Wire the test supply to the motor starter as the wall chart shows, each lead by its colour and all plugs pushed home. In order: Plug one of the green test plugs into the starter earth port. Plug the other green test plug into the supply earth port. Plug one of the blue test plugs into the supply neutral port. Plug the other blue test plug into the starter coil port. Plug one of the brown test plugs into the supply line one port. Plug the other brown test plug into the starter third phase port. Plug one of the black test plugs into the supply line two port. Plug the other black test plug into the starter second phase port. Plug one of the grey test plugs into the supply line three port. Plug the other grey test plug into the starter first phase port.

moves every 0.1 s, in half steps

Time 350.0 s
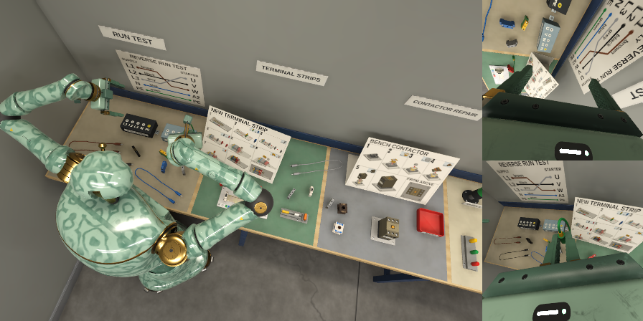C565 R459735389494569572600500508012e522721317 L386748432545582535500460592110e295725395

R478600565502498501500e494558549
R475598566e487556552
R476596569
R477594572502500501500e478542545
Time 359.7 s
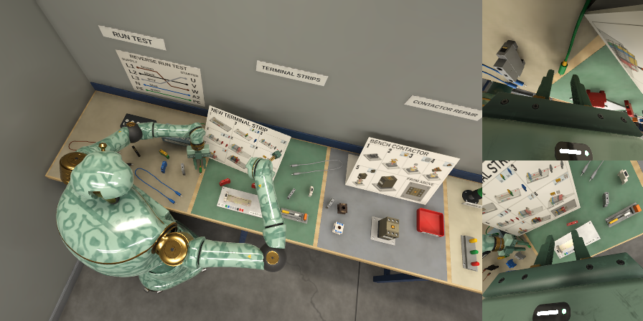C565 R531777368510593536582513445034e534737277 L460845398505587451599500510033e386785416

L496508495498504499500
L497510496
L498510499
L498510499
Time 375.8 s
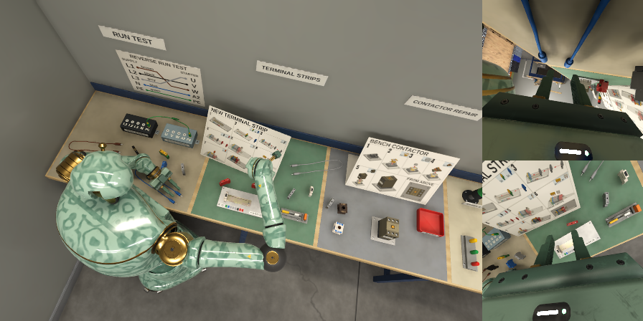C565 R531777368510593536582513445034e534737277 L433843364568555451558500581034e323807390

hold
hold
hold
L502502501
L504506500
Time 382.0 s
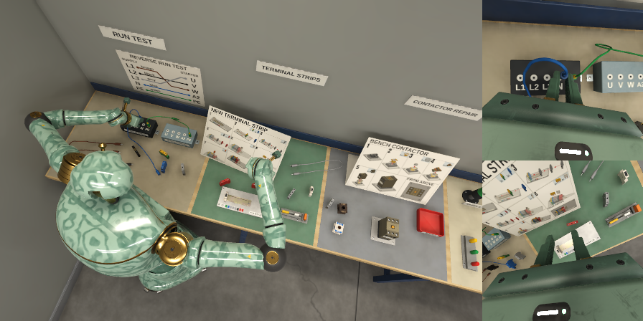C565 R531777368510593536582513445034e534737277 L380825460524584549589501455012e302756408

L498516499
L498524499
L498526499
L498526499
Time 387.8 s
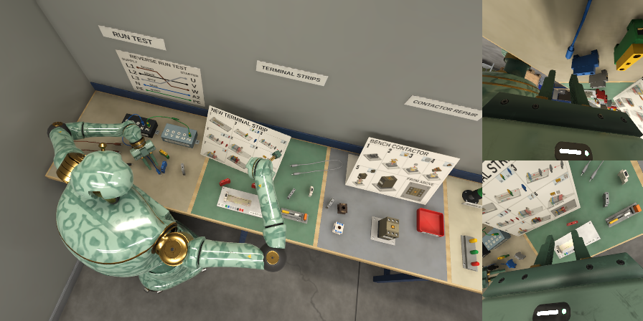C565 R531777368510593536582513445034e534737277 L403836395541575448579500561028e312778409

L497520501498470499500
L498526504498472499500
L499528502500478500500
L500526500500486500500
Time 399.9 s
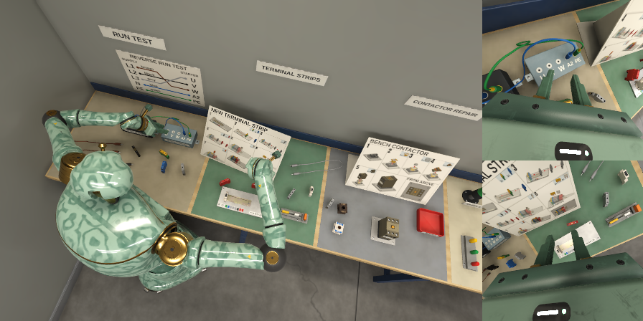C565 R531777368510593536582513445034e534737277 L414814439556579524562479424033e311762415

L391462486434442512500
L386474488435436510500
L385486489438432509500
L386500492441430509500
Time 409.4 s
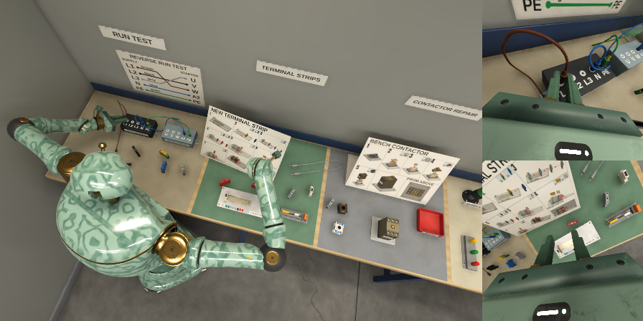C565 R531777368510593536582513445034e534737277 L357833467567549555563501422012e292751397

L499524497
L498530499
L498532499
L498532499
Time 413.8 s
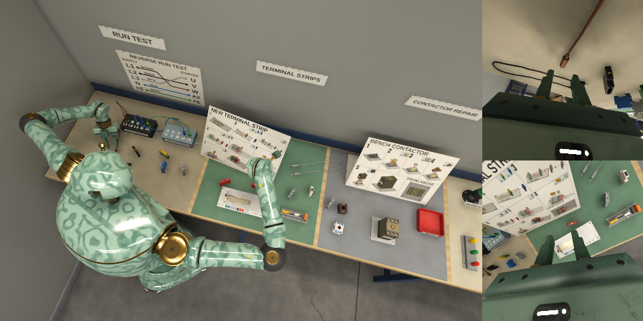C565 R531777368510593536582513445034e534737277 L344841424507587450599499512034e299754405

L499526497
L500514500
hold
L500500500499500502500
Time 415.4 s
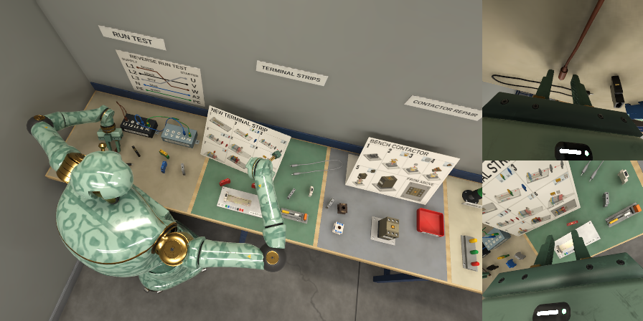C565 R531777368510593536582513445034e534737277 L345849423502587450600500503034e301761407

L500510500
L500510500
L499510497
L498510499
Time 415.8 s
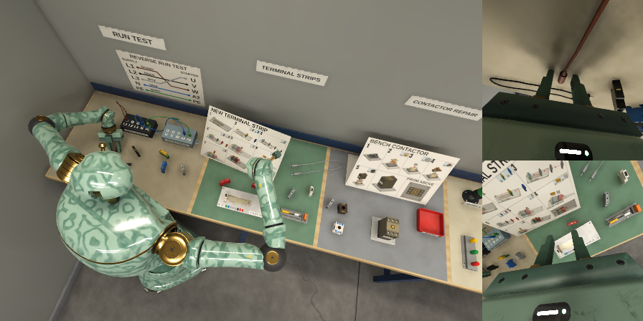C565 R531777368510593536582513445034e534737277 L345851423502587450600499503034e302762407

L500500500
hold
hold
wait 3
L500500500500500500466
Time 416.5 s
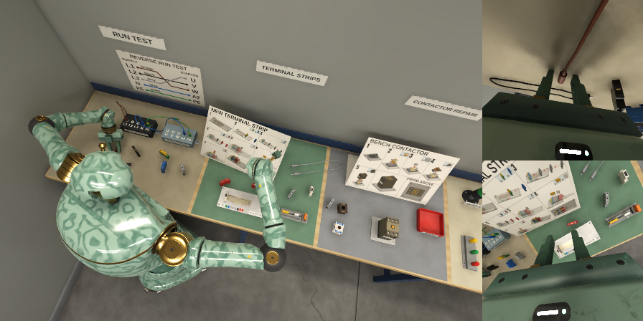C565 R531777368510593536582513445034e534737277 L345851423502587450600500503034e302762407

hold
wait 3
L498498499
hold
hold
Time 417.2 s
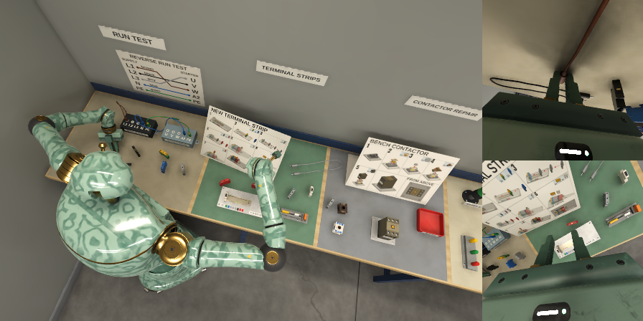C565 R531777368510593536582513445034e534737277 L345851423502587450600500503012e302762407

L501488503
L505474507
L510452515
L516430520502502501500
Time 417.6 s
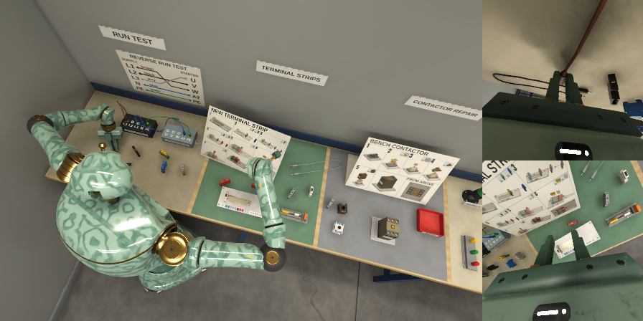C565 R531777368510593536582513445034e534737277 L346845425502587450600500503012e301760407

L524412527504504500500
L534400534506506497500
L544396536515514493500
L551396535524520490500
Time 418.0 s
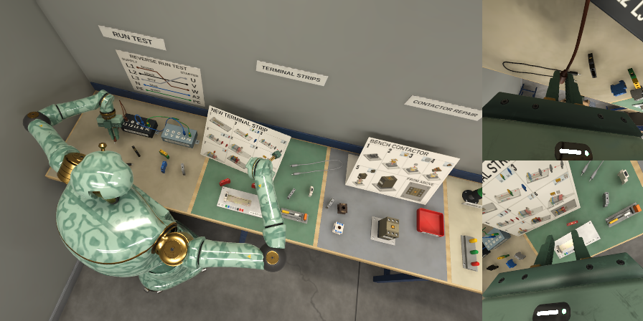C565 R531777368510593536582513445034e534737277 L353824432501590457600497496012e301755408

L560402535527524488500
L569408536531526485500
L581416535535528483500
L591424534537530479500
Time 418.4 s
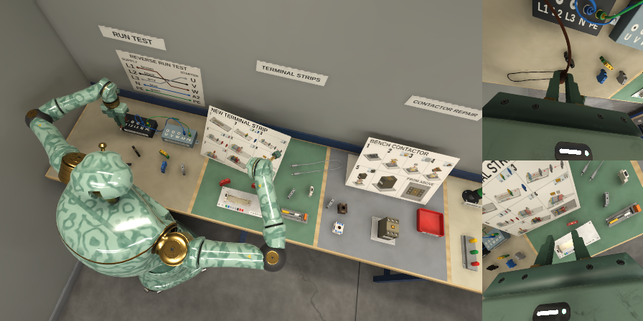C565 R531777368510593536582513445034e534737277 L367804439505598479597490476012e304754411

L599434531538530477500
L604444530541530475500
L611460527543530471500
L616476525544532469500
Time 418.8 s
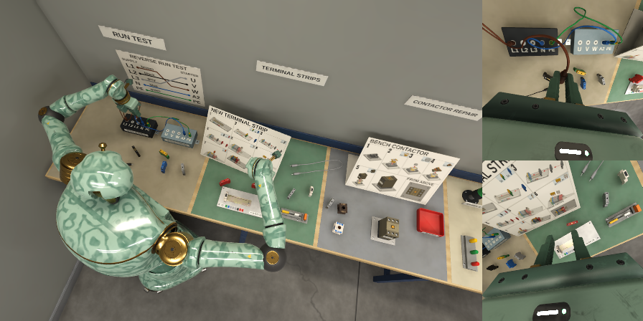C565 R531777368510593536582513445034e534737277 L390792446520598506586485451012e313758418

L618496521546534466500
L616514518547534464500e518528505
L603530511545532463500e503530495
L588542502543532464500e493532487
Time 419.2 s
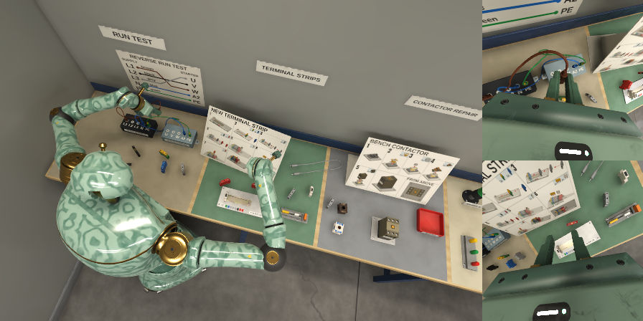C565 R531777368510593536582513445034e534737277 L412793450544586527569487429012e319765420

L570556497539528467500e487536482
L555564496534526466500e487546474
L541572493532524470500
L527578488528520474500
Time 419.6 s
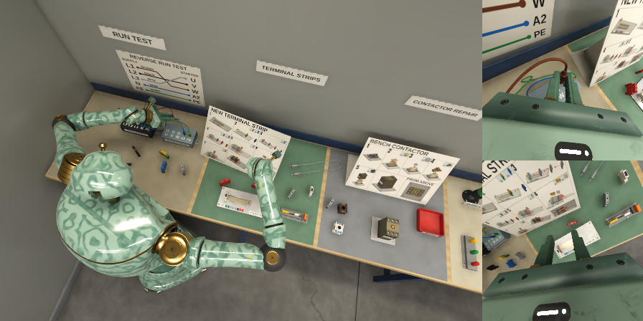C565 R531777368510593536582513445034e534737277 L428807450571560537549496413012e317775415

L515576485519514483500
L505570487509506491500
L500556488504502497500
L498538492
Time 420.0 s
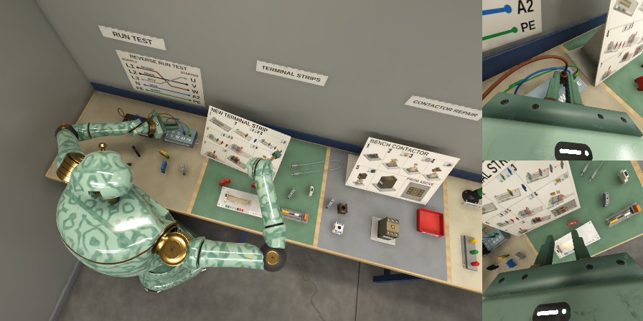C565 R531777368510593536582513445034e534737277 L430821447578550537543500410012e317784410

L496524495
L496514498
hold
hold
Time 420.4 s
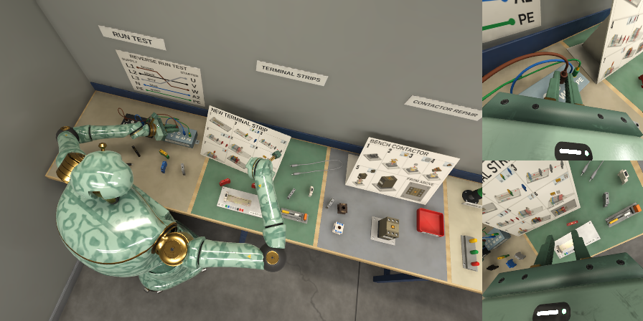C565 R531777368510593536582513445034e534737277 L430825447578550537543500410012e317785409

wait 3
L500506500
L499514502
L498520504
L498522504
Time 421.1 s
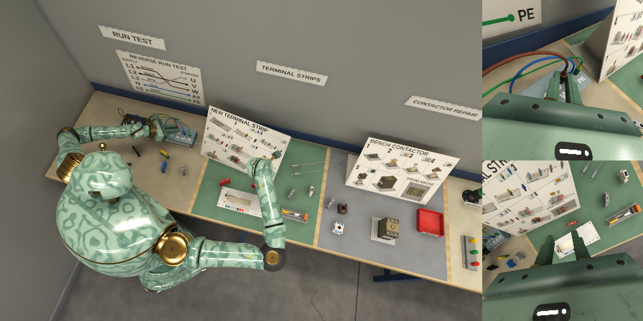C565 R531777368510593536582513445034e534737277 L429827448578550537543500410012e317786408

L500522500
L498520499
L498516499
L500514500
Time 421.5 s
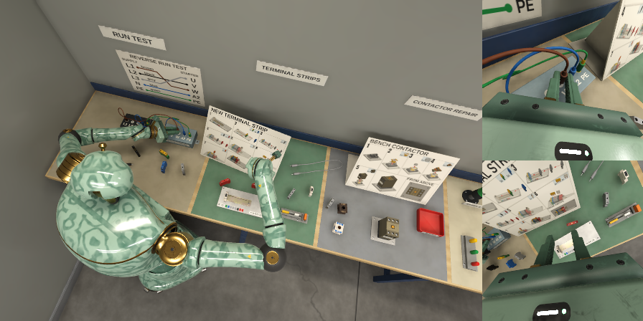C565 R531777368510593536582513445034e534737277 L429831448578550537543500410012e318789407

L500508500
L500504500
hold
hold
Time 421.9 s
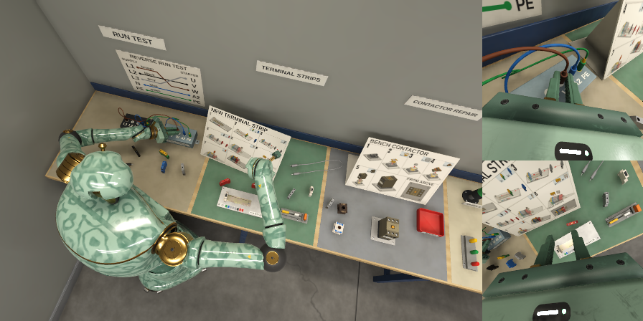C565 R531777368510593536582513445034e534737277 L429832448578550538543500410012e318789407

L500514500
L500524500
L500530500
L500534500
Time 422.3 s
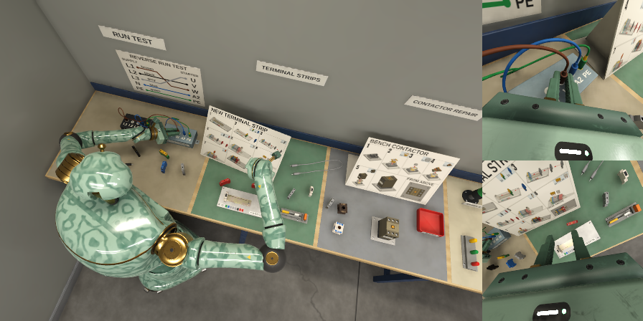C565 R531777367510593537582513445034e533737277 L429835448579548538543501410012e318791405

L500532500
L500526500
L500518500
L500510500
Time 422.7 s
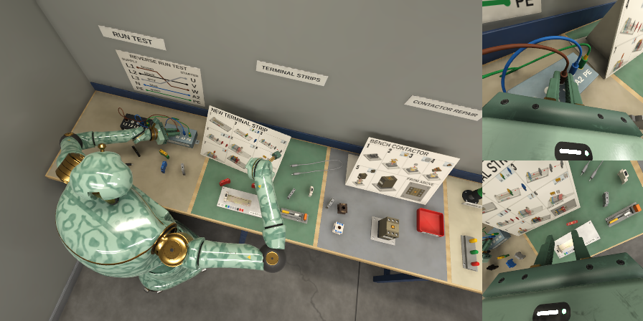C565 R531777367510593536582513445034e534737277 L429835448579548538543501410012e318792405

L500508500
hold
hold
hold
L500500500500500500500
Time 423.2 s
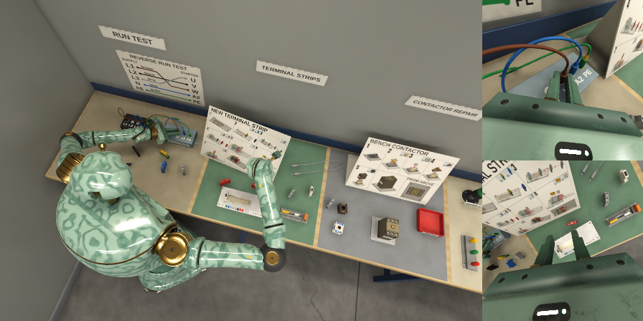C565 R531777368510593536582513445034e534737277 L429835448579549538543500410012e318791405

hold
hold
hold
L500500500500500500510
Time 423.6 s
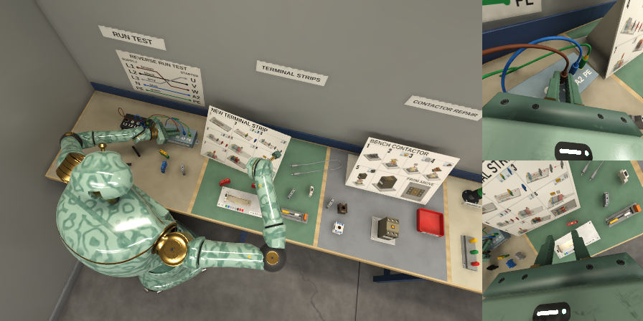C565 R531777368510593536582513445034e534737277 L429835448579548538543500410012e318792405

L500500500500500500509
hold
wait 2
L496498498499500502500
L493496496
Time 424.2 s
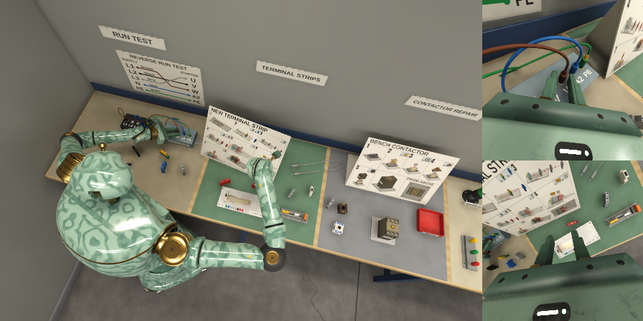C565 R531777368510593536582513445034e534737277 L429835448579549538543500410021e318791405

L484490491
L475484487
L473474487
L475468487
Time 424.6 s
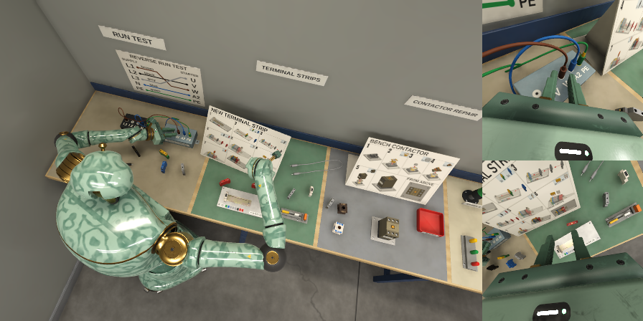C565 R531777368510593536582513445034e534737277 L424831445578549538543500410021e313788404

L463452480489496496500
L445432472474492493513
L435430464453486486500
L434440459436478479500
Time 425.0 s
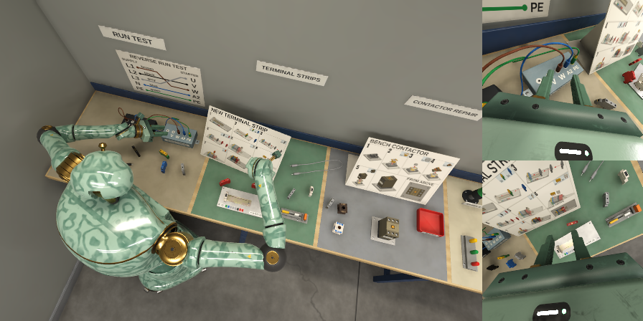C565 R531777368510593536582513445034e534737277 L413819440579552533548481414034e302772403

L449456465442478482500
L466474475458484489500
L478484481470490493500
L484490484476494494500
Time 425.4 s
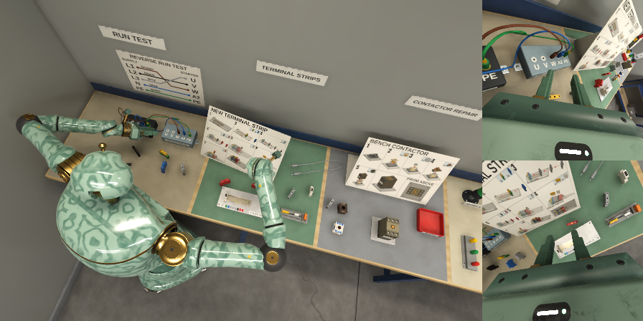C565 R531777368510593536582513445034e534737277 L405812434581553525555449433034e297751404

L483492489482494495500
L480492491484492496500
L475490487476488494500
L468490480465484492500
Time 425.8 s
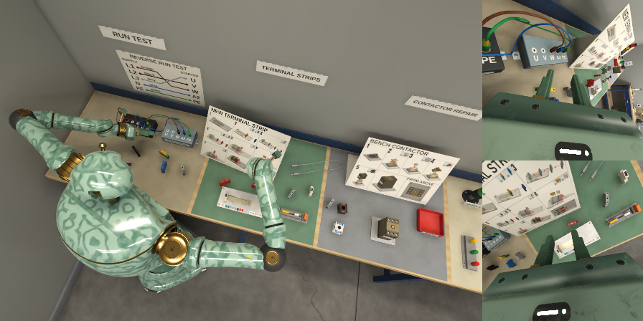C565 R531777368510593536582513445034e534737277 L401810431582554522556437445034e296743403

L454490468448478492500
L440492456431470489500e490428469
L433498452420464488500e500420475
L432506454417458489500e514422487
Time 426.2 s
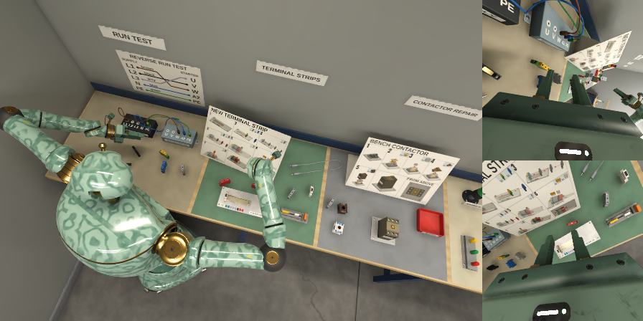C565 R531777368510593536582513445034e534737277 L389809423582555513556418494034e294729396

L436518451414456491500e522438501
L439528453414456491500
L443540458414454494500
L449552460415452497500
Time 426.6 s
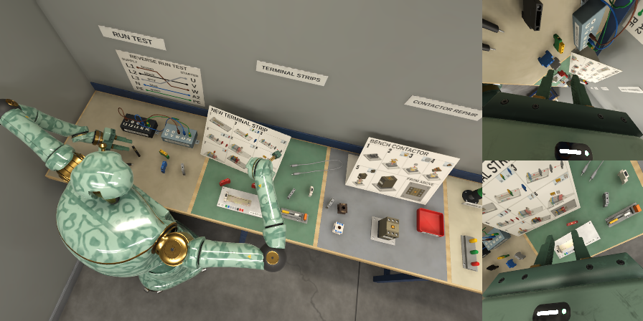C565 R531777368510593536582513445034e534737277 L376815413583556504542433562034e298720398

L455562466415452497500
L462572470417452498500
L470578476428456499500
L479578484444464499500
